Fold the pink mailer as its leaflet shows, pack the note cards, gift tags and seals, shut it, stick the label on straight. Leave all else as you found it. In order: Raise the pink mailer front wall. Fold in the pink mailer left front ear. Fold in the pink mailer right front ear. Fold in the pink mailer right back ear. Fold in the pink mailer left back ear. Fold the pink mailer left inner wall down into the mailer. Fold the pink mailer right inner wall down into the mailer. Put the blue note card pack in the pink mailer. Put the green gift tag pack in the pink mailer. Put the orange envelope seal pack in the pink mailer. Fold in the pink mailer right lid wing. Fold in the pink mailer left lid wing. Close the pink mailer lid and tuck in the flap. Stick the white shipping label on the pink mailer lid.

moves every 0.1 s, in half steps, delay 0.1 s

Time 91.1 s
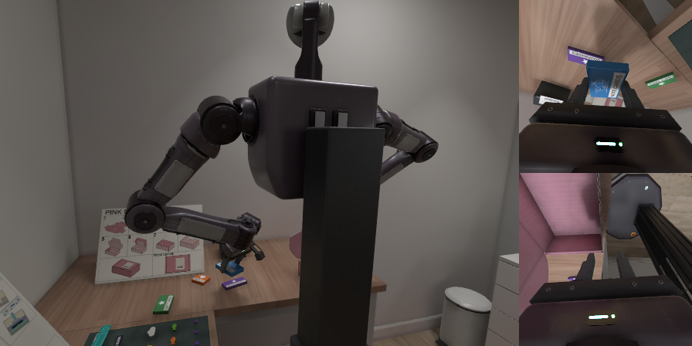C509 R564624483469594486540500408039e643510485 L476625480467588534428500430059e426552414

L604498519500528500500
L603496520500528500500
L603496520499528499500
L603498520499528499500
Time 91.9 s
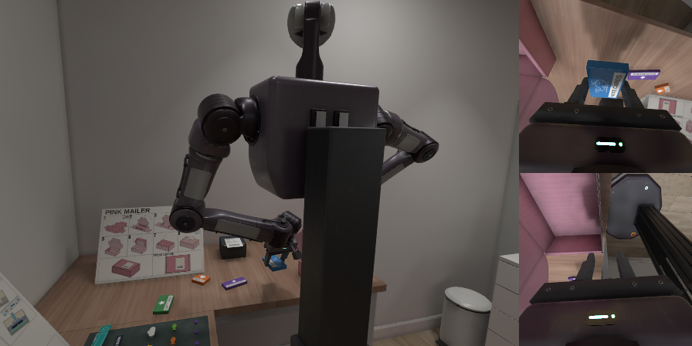C509 R564624483468594486540500408039e643510485 L515625488481588543408500461059e447559435

hold
hold
hold
B500497500
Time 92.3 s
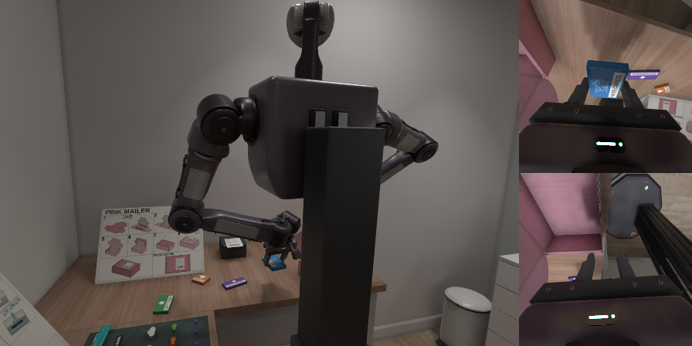C509 R563624483469594486540500408039e643510485 L515624488482588543408500461059e447559435

B499490499
L501500499 B497480498
B496471497
B495463496
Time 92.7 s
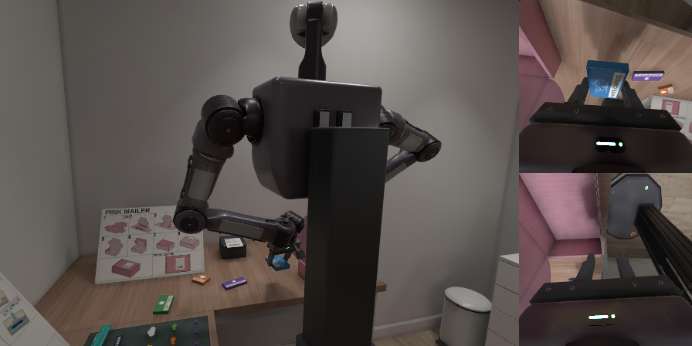C509 R569624484469594487539500408039e647510485 L520625489482588543408501461059e451559436

B494456495
B493451494
R501500499 B492448494
B492447494
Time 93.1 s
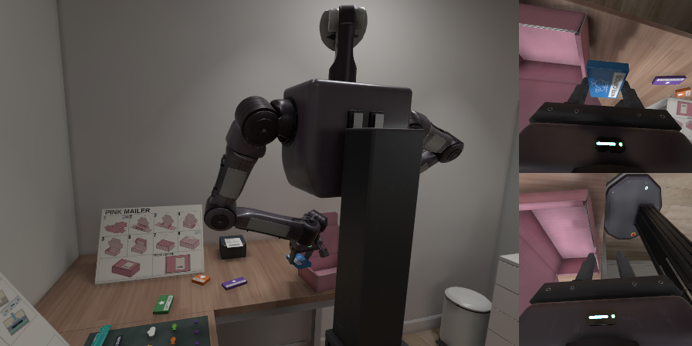C509 R594624488468594487537500407039e673510488 L546625494483588544407500463059e477560442

B493449494
B494453495
B494457495
B495464496
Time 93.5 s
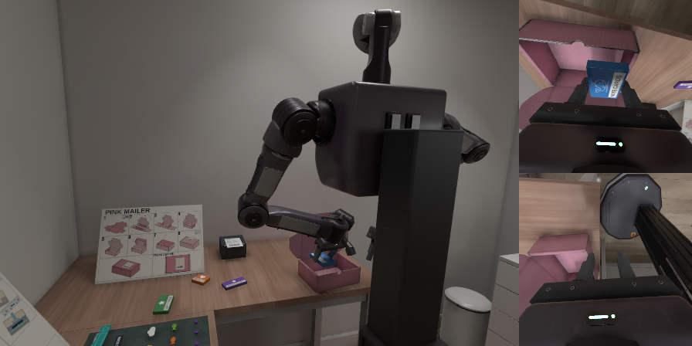C509 R615624490468594487536500407039e691510489 L566625498483588544407500464059e494560446

B496472497
B498481498
B499491499
hold
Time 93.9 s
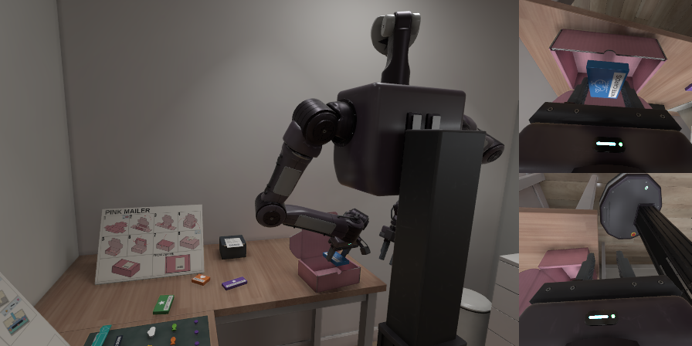C509 R627624492468594488535500406039e705510490 L578625499483588544406500465059e507559448

hold
hold
hold
hold
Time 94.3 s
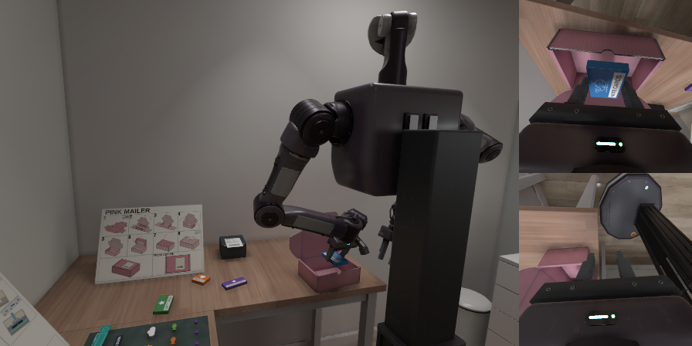C509 R625624492468594488535500406039e705510490 L577625499484588544406500465059e507559448

hold
hold
hold
hold
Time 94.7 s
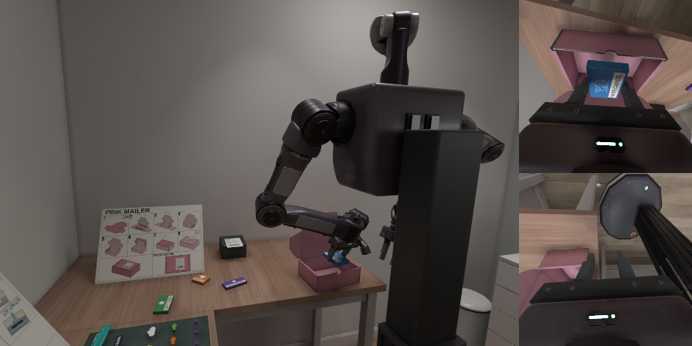C509 R627624492468594488535500406039e705510490 L578625499484588544406500465059e507560449

L485510532
L473528559
L478558539
L492578512
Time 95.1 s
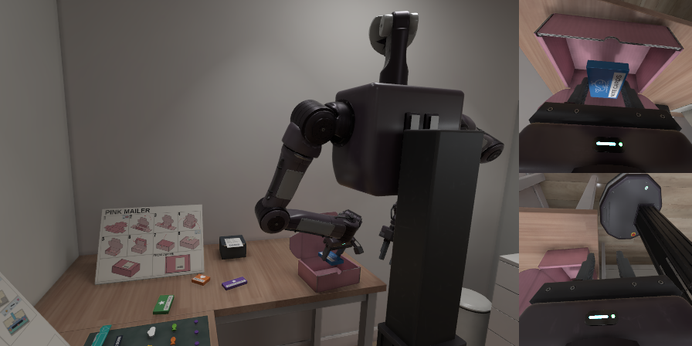C509 R626624492468594488535500406039e705510490 L574629508483588544407500465059e509562443

L499580499
L500568497
L498548496
L498530496
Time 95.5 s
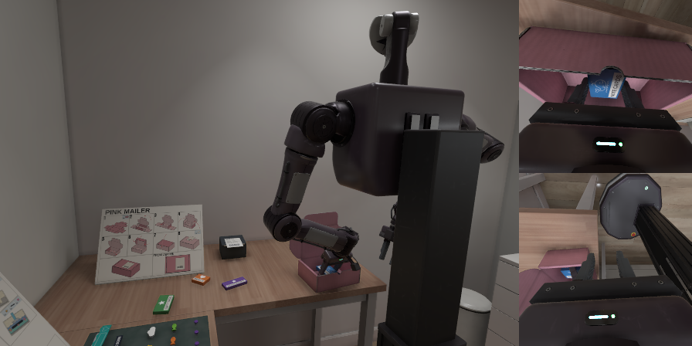C509 R626624492468594488535500406039e705510490 L574646508483588544406500465059e516565436

L499514499
hold
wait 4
L497500497
hold
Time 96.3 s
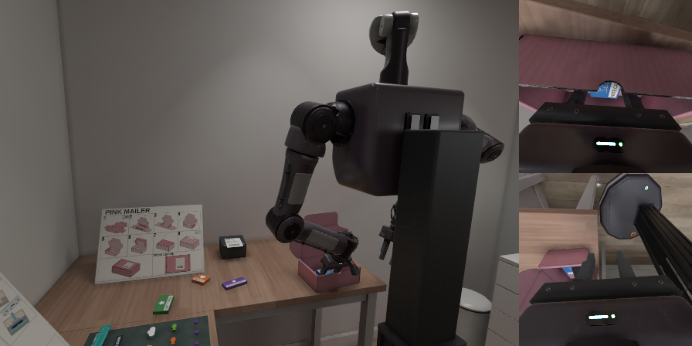C509 R626624492468594488535500406039e705510490 L574649508484588544406500465059e518566435

hold
hold
L499498499500500500512
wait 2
L500498497
hold
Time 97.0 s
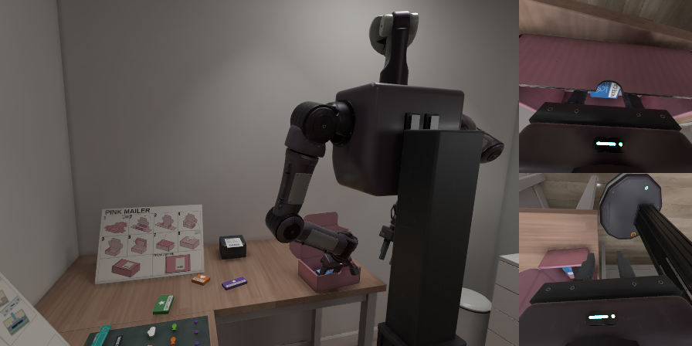C509 R626624492468594488535500406039e705510490 L574649508484588544406500465064e518566435

hold
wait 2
L499454499
L497408497500500500491e460486523
L490396496e451480531
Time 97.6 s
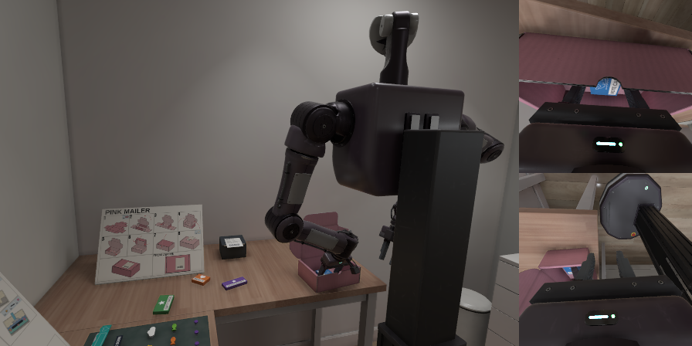C509 R626624492468594488535500406039e705510490 L574642508484588544406500465071e513565437

L478406491
L447440481500502500500
L414476470497504500500
L398494464497504500500
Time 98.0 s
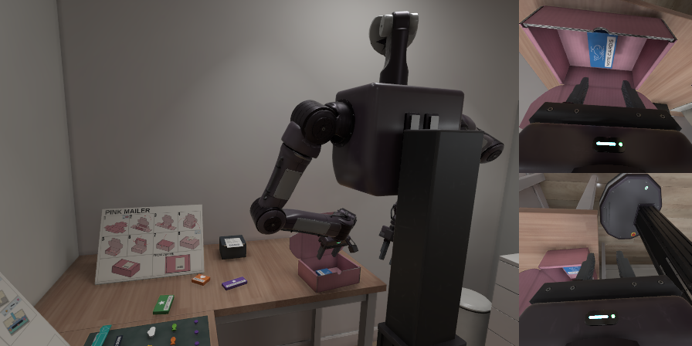C509 R626624492468594488535500406039e705510490 L568626506484588544406500466062e503561439

L396500463497504500500
L399502465497504500500
R501500499 L401500467499506499500e458460400
L401500467499506499500
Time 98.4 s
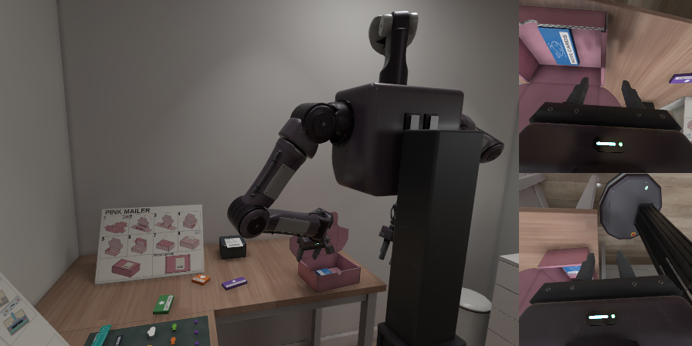C509 R626624491468594488535500406039e705510490 L546626499486590542405500469062e491555417

L398500467497504500500
L398502467497504500500
L398502467499506499500e458436460
L399500465497506500500
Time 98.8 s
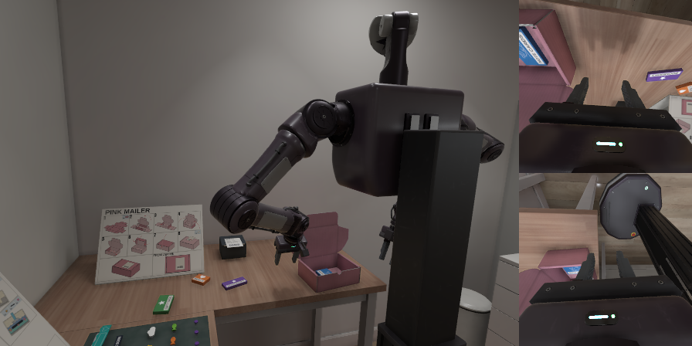C509 R626624492468594488535500406039e705510490 L524626491488591541404500473062e483544399

L401500467497504500500
L401502467497504500500
L399502465497504500500
L401500467497504500500
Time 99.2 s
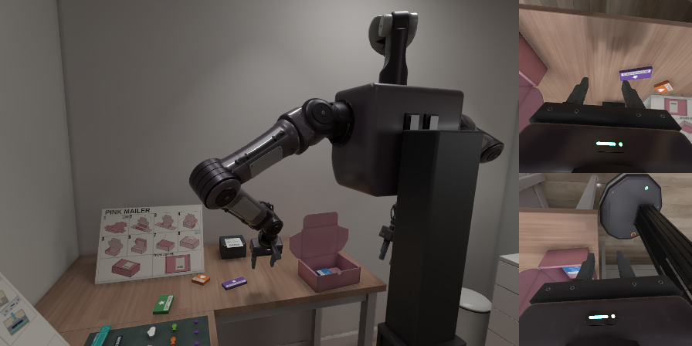C509 R626624492468594488535500406039e705510490 L501626484490591539403500477062e472527395

L402500465497506500500
L402500465497506500500
L401500467497504500500
L401500467499504499500
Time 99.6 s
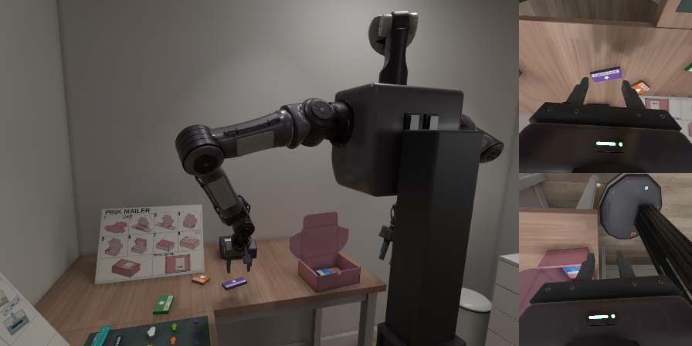C509 R626624492468594488535500406039e705510490 L476627476493592538402500481062e462505400

L400500464499504499500
L402500465497504500500
L402500465497506500500
L402500465497506500500
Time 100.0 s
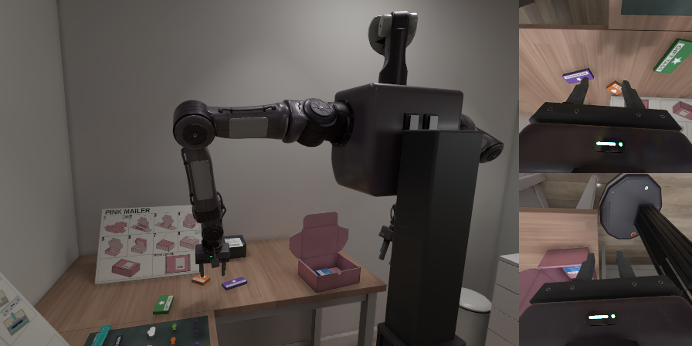C509 R626624492468594488535500406039e705510490 L457627469494593536401500484062e460496407

L402502465497504500500
L403510464497504500500
L403520467499506501500
L414536470497504503500
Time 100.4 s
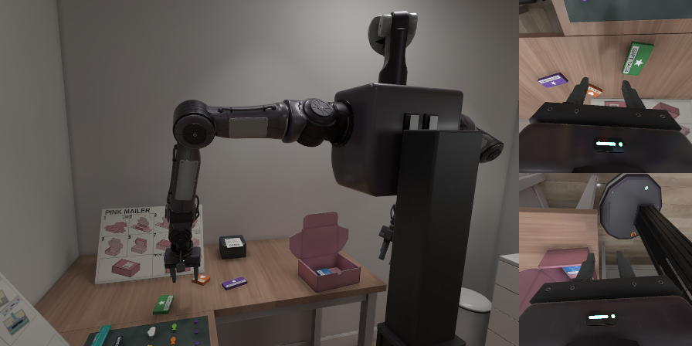C509 R626624492468594488535500406039e705510490 L434628462496594535401500489062e460498405

L431550475497504500500e534622493
L464540489e525588512
L493516499
hold
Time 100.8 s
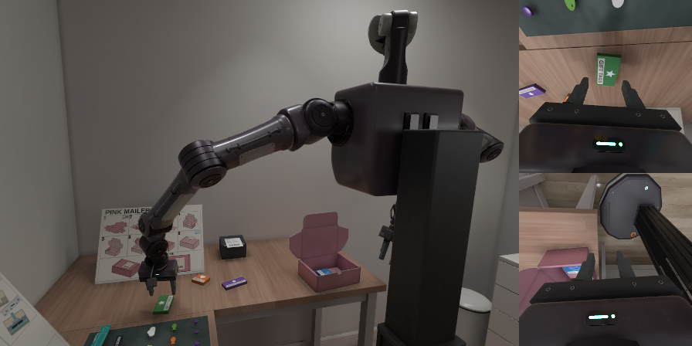C509 R626624491468594488535500406039e705510490 L419637457498594534400501492062e466520401

L501496496499500501500
hold
hold
hold
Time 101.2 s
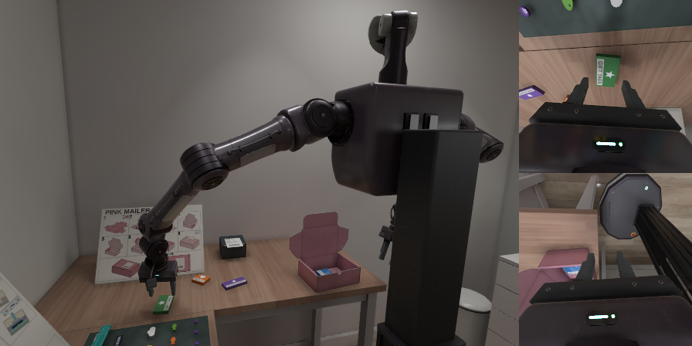C509 R626624492468594488535500406039e705510490 L419638457498594533400500492062e467521402

hold
L503496500
hold
L504496498
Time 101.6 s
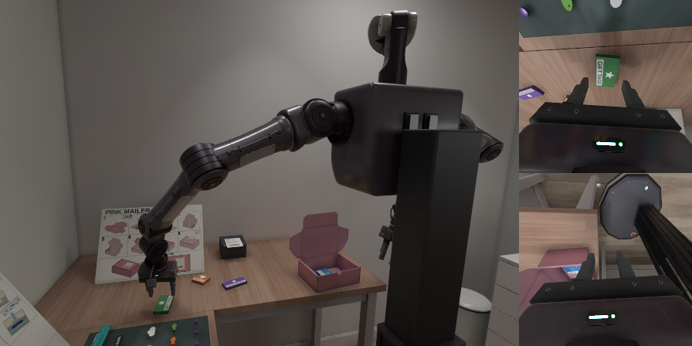C509 R626624492468594488535500406039e705510490 L419638457498594533400500492062e467521402

hold
hold
hold
L497526506
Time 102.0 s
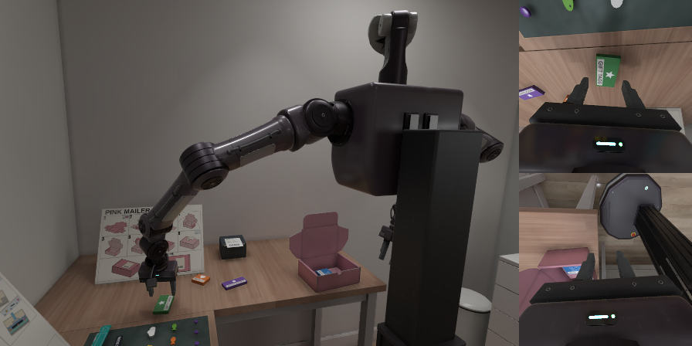C509 R626624491468594488535500406039e705510490 L419637457497594533400500492062e467520401

L494552513500498500497
L498550517
L499536513
L500526508
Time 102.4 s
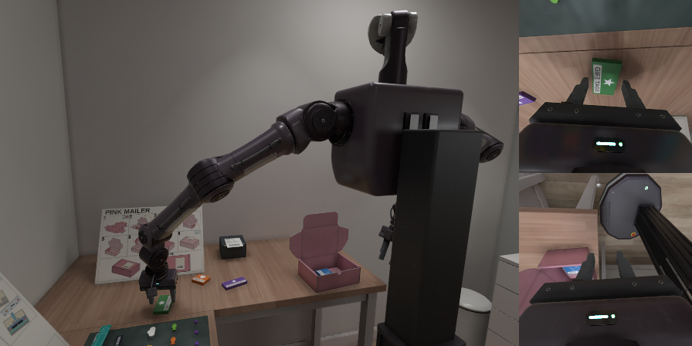C509 R626624492468594488535500406039e705510490 L418647460498594533400501491061e469530408

L502516504500500500497
L503506500
L503500500500500500497
hold
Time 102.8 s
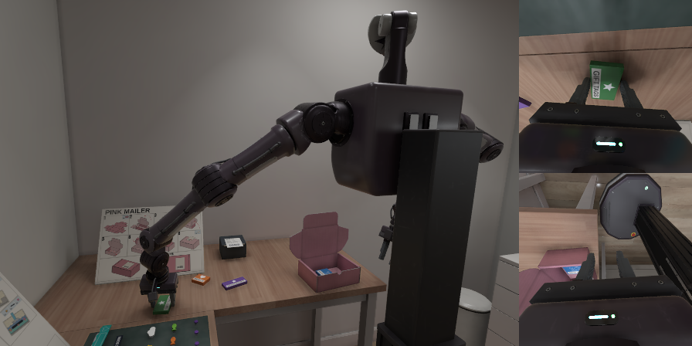C509 R626624491468594488535500406039e705510490 L418650461498594533400501491053e471534414

L503498500500500500497
hold
L503498497500500500497
hold
hold
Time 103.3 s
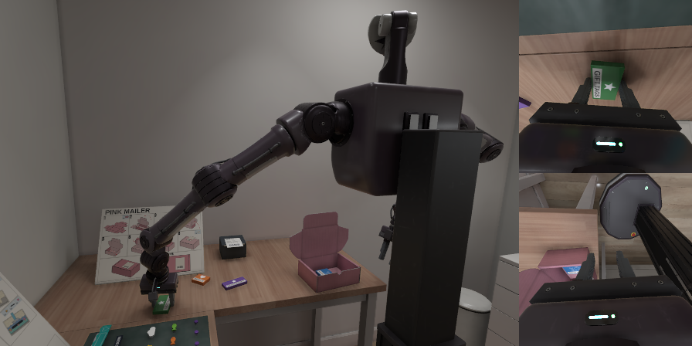C509 R626624492468594488535500406039e705510490 L418650461498594533400501491049e471534414

hold
L501454496
L503412497
L516398501500498503500
L538412505e468388458
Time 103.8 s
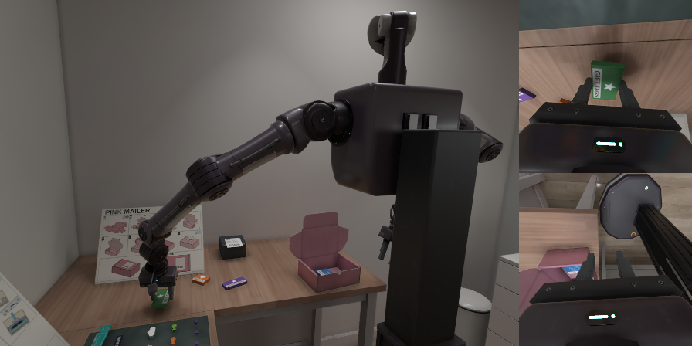C509 R626624492468594488535500406039e705510490 L418641461497594533400501491049e468526406

L566438514500498500500e470388489
L592466518501496499500
L604486519501496499500
L607494519501496499500
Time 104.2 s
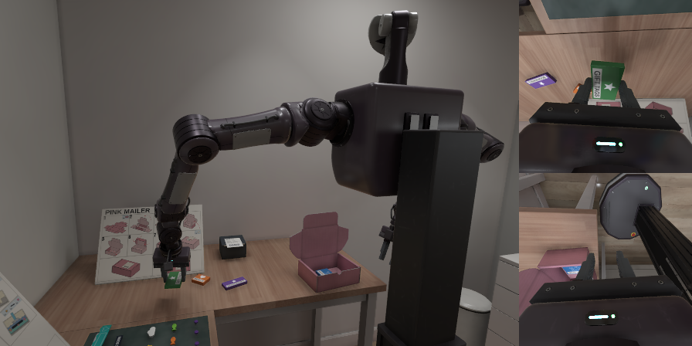C509 R626624491468594488535500406039e705510490 L431628464496594533401499488049e462503402

L604496516501496499500
L598498513500496500500
L563498508500496500500
hold
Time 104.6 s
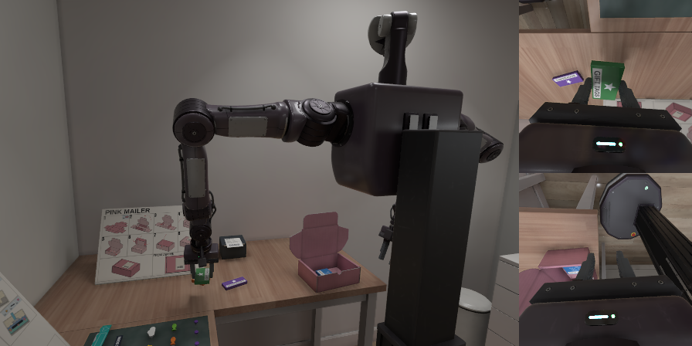C509 R626624492468594488535500406039e705510490 L453627468495594533401500485049e460496407

hold
L499498499
L506498500
L540498506
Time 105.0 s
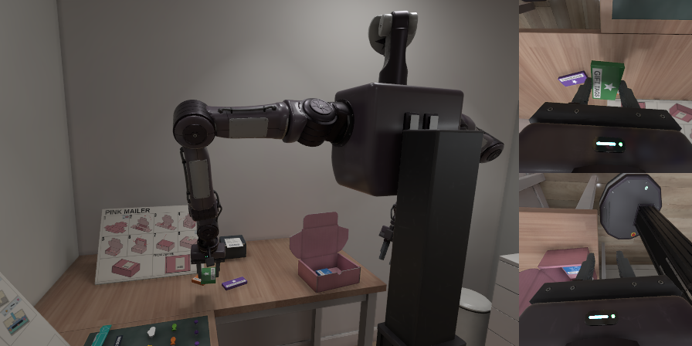C509 R626624491468594488535500406039e705510490 L456627469495594533401500484049e460497406

L580496513500496500500
L600496518500494500500
L603496520500496500500
L599496522500496500500
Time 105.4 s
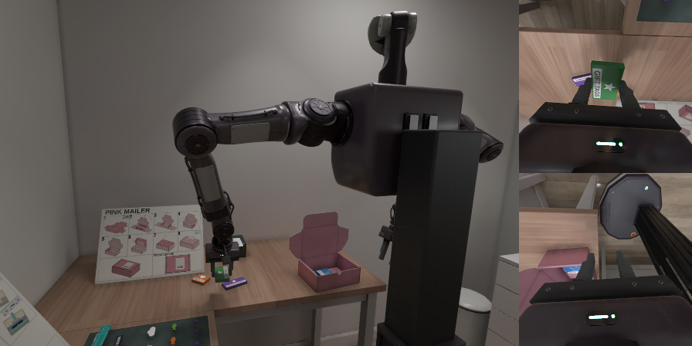C509 R626624492468594488535500406039e705510490 L473627472494594532402500482049e463507398

L597496523500496500500
L600498526501496499500
L599498528501494499500
L598498526500494500500
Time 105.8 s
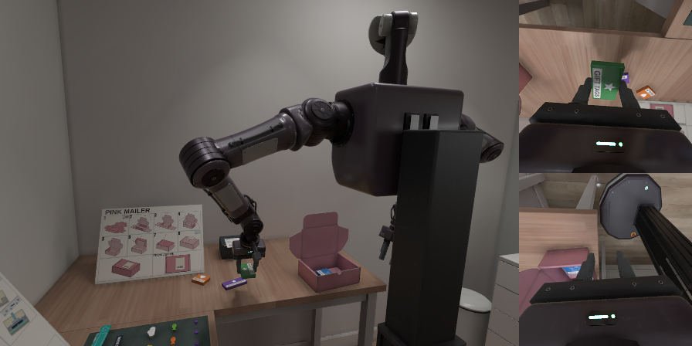C509 R626624492468594488535500406039e705510490 L492627477493594532402500479049e469520394

L598498529500496500500
L598498529500496500500
L596498531500496500500
L595498532500496500500
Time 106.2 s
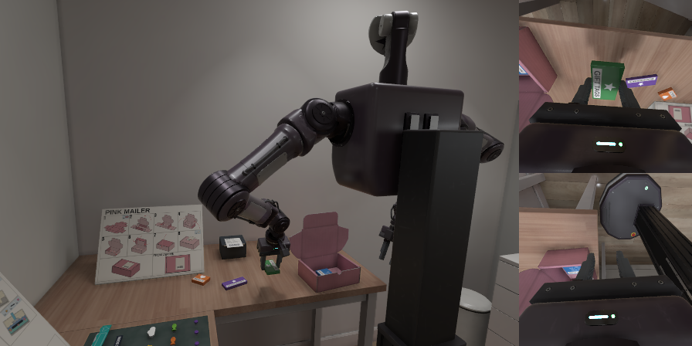C509 R626624492468594488535500406039e705510490 L514626484492595532403500475049e480538395

L594498534501494499500
L592498535503494500500
L594498536501496501500
L594498536500496500500
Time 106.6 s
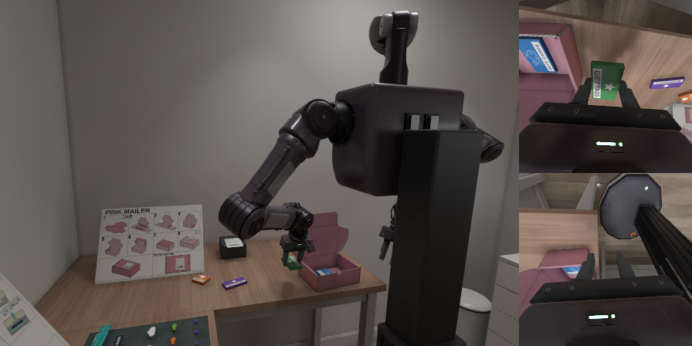C509 R626624492468594488535500406039e705510490 L535626492491594532404500471049e489551404

L592498535500496500500
L592498535501494499500
L592498535501494499500
L588500534
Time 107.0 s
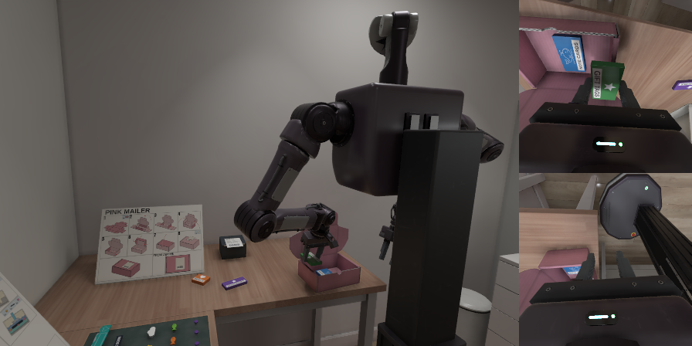C509 R626624492468594488535500406039e705510490 L556626501489594531406500467049e498560422

L579506531500496500500
L555534520
L526564507e530506524
L506572500e518504513
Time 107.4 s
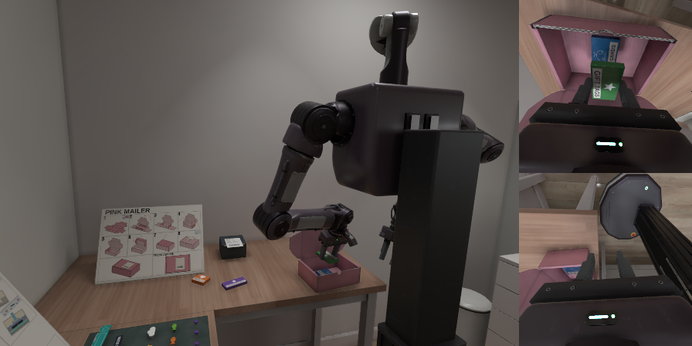C509 R627624492468594488535500406039e705510490 L573630508488594531407499464049e509564435

L498562496500500497500e515504508
L498546496e513502504
L500530497e511502502
L499514499
